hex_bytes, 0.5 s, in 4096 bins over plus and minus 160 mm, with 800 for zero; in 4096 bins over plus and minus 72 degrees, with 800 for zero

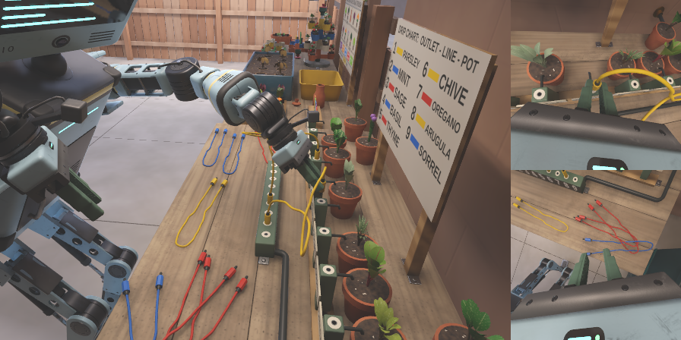R -244 304 409, 41 89 20, 46 -1 -89, 27. L 154 411 647, 64 71 -28, -40 0 -92, 14. Base. Camera 1370, 1 50 86, 100 -2 0

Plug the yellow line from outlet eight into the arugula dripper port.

800800800800800800C0480880581F800800800FFF800800800
